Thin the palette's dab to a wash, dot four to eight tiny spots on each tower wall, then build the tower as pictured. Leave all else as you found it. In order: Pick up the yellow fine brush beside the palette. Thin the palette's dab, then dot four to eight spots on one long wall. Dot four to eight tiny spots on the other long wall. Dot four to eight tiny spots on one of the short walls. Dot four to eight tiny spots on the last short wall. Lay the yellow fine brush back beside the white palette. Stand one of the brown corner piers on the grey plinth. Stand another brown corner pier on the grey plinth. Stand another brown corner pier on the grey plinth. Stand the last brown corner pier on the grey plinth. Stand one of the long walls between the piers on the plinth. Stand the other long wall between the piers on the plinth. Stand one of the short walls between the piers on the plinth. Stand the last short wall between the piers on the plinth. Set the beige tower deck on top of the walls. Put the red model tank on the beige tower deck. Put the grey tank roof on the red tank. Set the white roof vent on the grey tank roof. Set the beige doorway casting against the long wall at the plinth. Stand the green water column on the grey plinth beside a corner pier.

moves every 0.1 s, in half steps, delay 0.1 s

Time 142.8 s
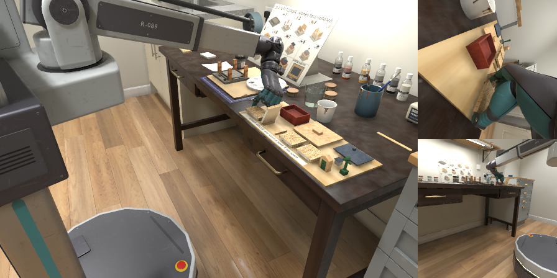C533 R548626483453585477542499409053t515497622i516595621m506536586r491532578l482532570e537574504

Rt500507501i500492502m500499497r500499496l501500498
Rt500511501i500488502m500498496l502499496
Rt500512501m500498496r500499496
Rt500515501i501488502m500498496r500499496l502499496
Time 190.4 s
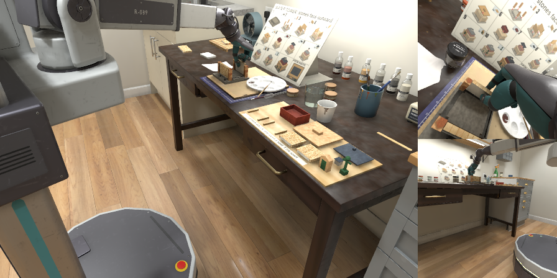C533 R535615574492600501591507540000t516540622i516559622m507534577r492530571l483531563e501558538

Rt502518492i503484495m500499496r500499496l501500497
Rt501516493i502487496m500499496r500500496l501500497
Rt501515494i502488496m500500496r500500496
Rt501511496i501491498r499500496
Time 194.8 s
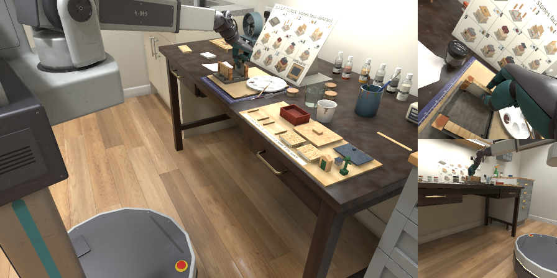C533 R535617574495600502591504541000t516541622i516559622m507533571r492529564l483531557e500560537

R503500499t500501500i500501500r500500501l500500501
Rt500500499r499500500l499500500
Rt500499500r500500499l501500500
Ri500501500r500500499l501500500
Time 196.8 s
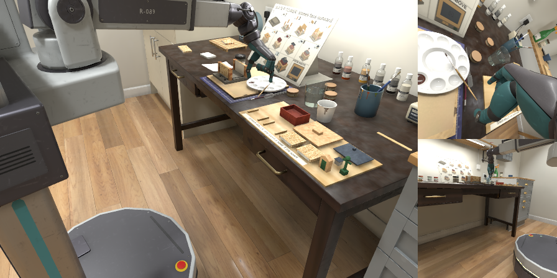C533 R550609513480596482595515472041t515506622i515588622m507536586r491532578l482532570e514552509

R536514361478544506500
R537516359478546506500
R537516359478546506500
R539518360478544506500
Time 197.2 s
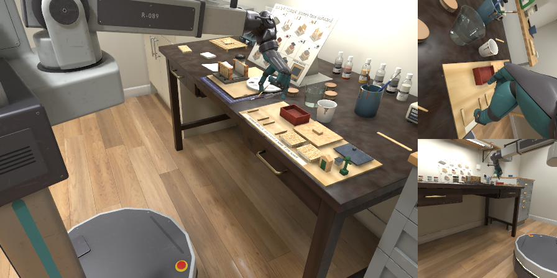C533 R557611484469592478580513442041t515506622i515589622m507536586r491532578l482532570e528556495

R538520362480544507500
R536522368481542505500
R531522381482538506500
R526520402485530505500
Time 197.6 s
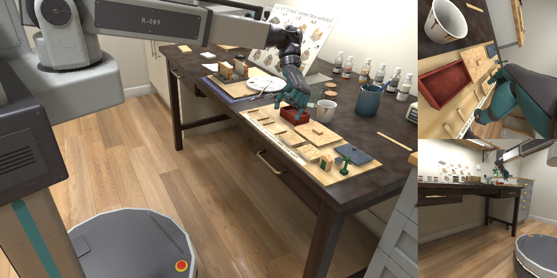C533 R564615456458588477558506419041t515506622i515588622m507536586r491532578l482532570e544562478

R520514430488522504500
R513510460491512501500
R505506483
R502502494
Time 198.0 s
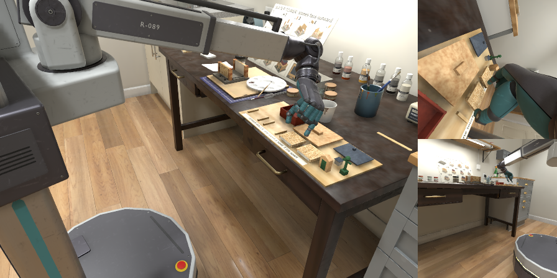C533 R568618440452585478543501410041t515506622i515588622m507536586r491532578l482532570e554567467

hold
hold
hold
hold
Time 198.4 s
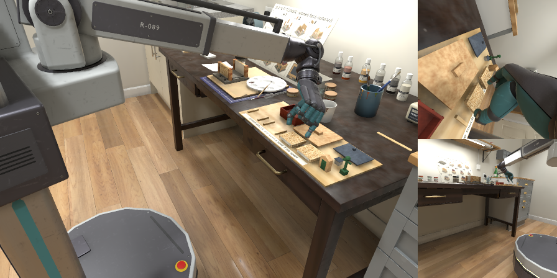C533 R568618439452585477543500410041t515506622i515588622m507536586r491532578l482532570e554567467

hold
R499500502
hold
hold
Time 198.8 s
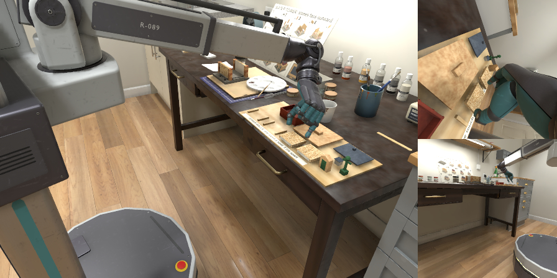C533 R568618440452585477543500410041t515506622i515588622m507536586r491532578l482532570e554567467

hold
hold
hold
hold
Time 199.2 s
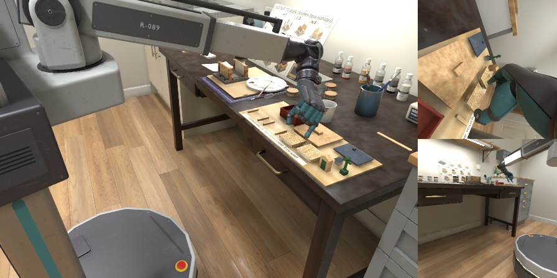C533 R568618440452585477543500410041t515506622i515588622m507536586r491532578l482532570e554567467

hold
hold
hold
hold
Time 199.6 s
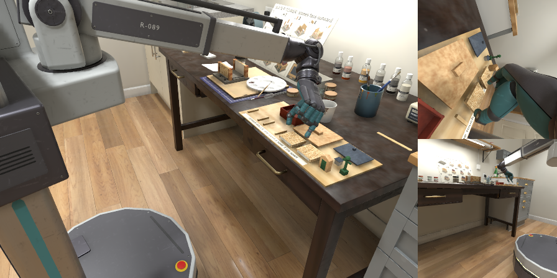C533 R568618440452585477543500410041t515506622i515588622m507536586r491532578l482532570e554567467

hold
hold
hold
hold
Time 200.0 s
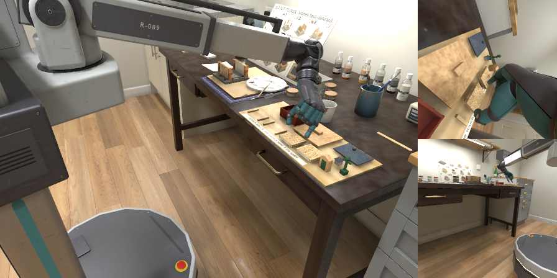C533 R568618440452585477543500410041t515506622i515588622m507536586r491532578l482532570e554567467

hold
hold
hold
hold
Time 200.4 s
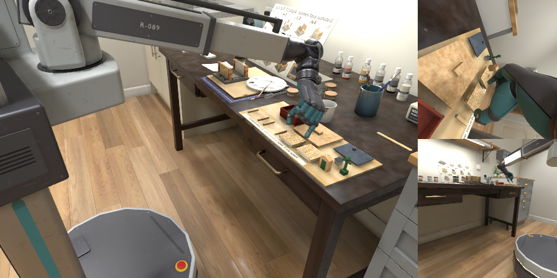C533 R568618440452585477543500410041t515506622i515588622m507536586r491532578l482532570e554567467

hold
hold
hold
hold
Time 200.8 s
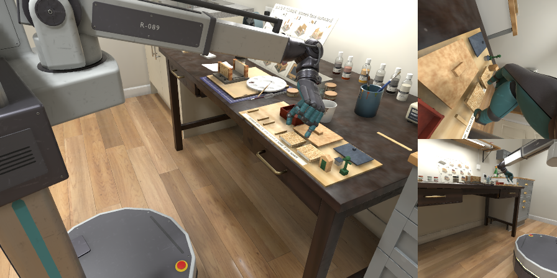C533 R568618440452585477543500410041t515506622i515588622m507536586r491532578l482532570e554567467

hold
hold
hold
hold
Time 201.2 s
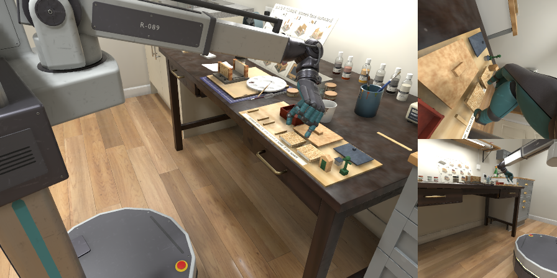C533 R568618440452585477543500410041t515506622i515588622m507536586r491532578l482532570e554567467

hold
hold
hold
hold
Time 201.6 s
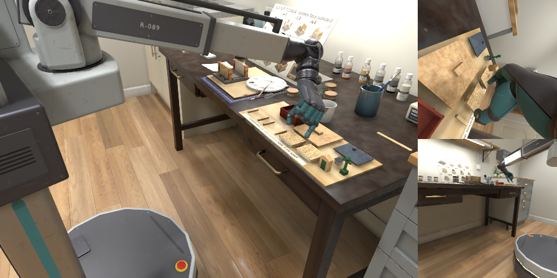C533 R568618440452585477543500410041t515506622i515588622m507536586r491532578l482532570e554567467

R501508503500502500500
R501514503
R501522503
R502526501500502500500
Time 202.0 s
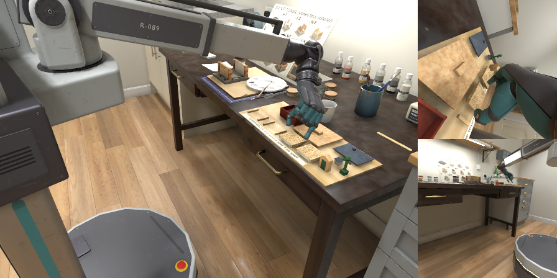C533 R568620440452585478542500409041t515506622i515588622m507536586r491532578l482532570e554569467

R502526501
R502522501
R501516503
R501510503
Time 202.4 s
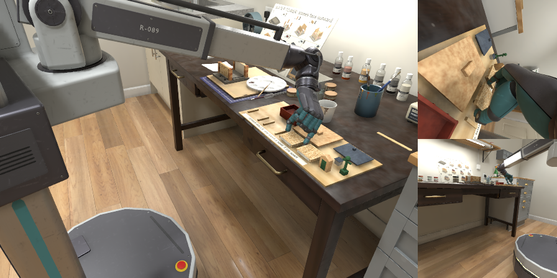C533 R568625440452585478541500409041t515506622i515588622m507536586r491532578l482532570e555573467

R500504500
hold
hold
hold
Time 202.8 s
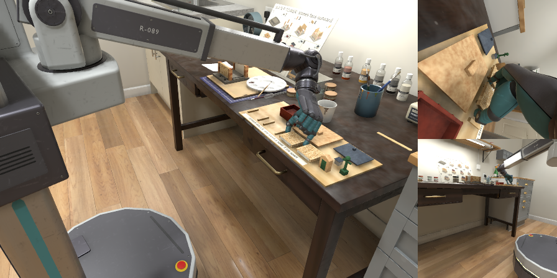C533 R568626440452585478541500409041t515506622i515588622m507536586r491532578l482532570e555574467

hold
Rt500499500i500493501
Rt500503500
hold
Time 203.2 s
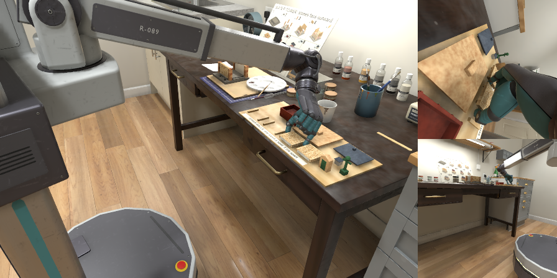C533 R568626440452585478541500409041t515506622i515587622m507536586r491532578l482532570e555574467

Ri500499500
Ri500497500
Rt501507500i501491500m500499497r500499496l501500498
Rt501511499i501487500m500498496l501499496
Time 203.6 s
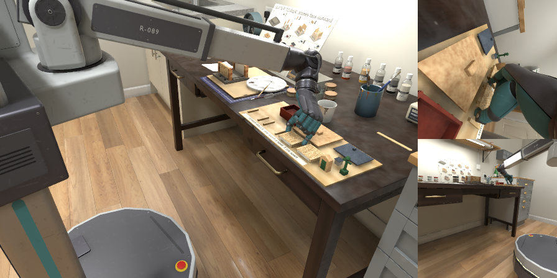C533 R568626440452585478541500409038t515507622i515584623m507537586r491532578l482532570e555574467

Rm500498496r500499496l502499496
Rt501514499i501486500m500498496r500499496l502499496
R501496503501500498500m500498496r500499496l501499496
R500490504503498499500m500499496r500499496l501499496
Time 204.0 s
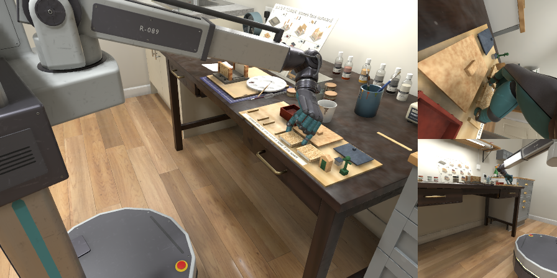C533 R568626440452585478541500409035t515509622i515582623m507534582r492531574l483531565e555574467

R496482509510492496500m500499496r500499496l501499496
R491474516519486491500m500499496r500499496l501500497
R483470525530478486500t500514498m500499496r500499496
R478468536540470482500m500499496r500499496l500501498
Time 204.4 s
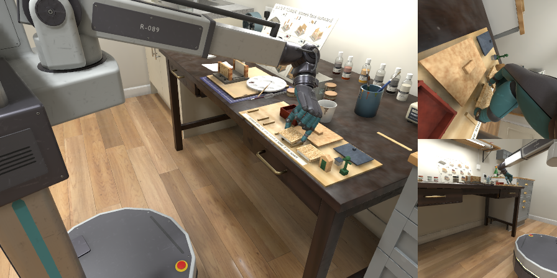C533 R568623442456588482546505411034t516508622i515582623m507533577r492529570l484530560e551569466

R475468544549466477500m500499496r500499496
R473472545554462475500
R472476547556460476500m500500497r500500497l500500499
R474482547554460475500
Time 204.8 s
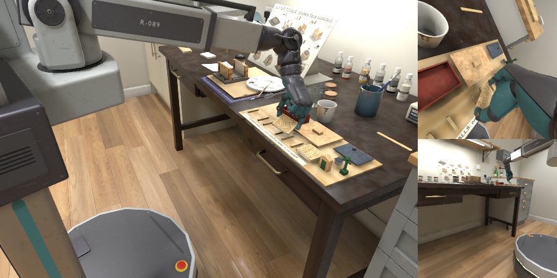C533 R563617451472596504568523430033t515509622i515582623m507532572r492528566l483531558e532557459

R476486546556462476500
R476488546556462476500m500501499r500501497
R477490545557462474500
R479494545557460474500
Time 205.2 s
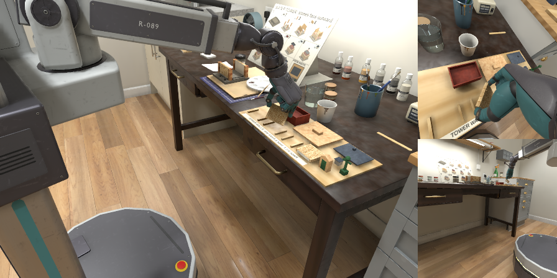C533 R558614462482592534588531464033t515509622i515582623m507532570r492529565l483531557e517554447

R479500545557460474500
R479506545556462476500
R480512544553464477500
R481518544550464478500
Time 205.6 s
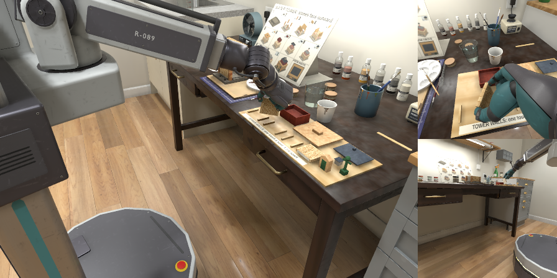C533 R553613473483576563598521501033t515509622i515582623m507533570r492529564l483531557e510563435

R485522537543470481500
R490526528535478484500
R496526516521486491500
R499524508510492496500
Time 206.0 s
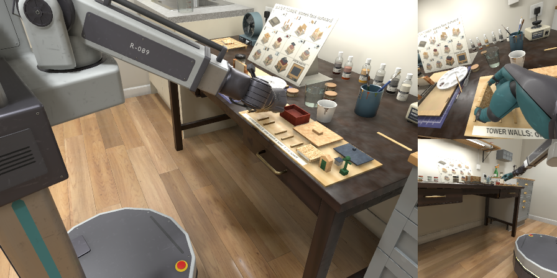C533 R549616481477557579597503526033t515509622i515582623m507533570r492529564l483531557e511578431

R500516504
R501510503502500501500
hold
R500504500
